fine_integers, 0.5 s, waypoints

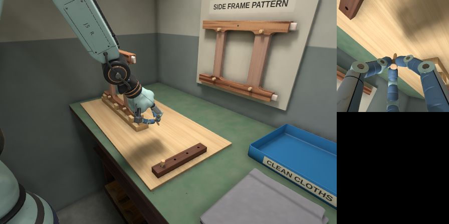R 440 9 129, 54 -2 -84, -15 98 -13, 9, tips 0 -10 146, 11 7 146, -11 7 146. Base. Camera 24 -461 467, 64 62 -45, 69 -72 -1
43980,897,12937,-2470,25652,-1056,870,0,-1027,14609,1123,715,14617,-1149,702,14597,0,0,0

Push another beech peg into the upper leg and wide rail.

43615,10545,17623,-3890,21730,-3234,0,0,-126,14159,-178,65,13867,150,152,13945,3,15,4
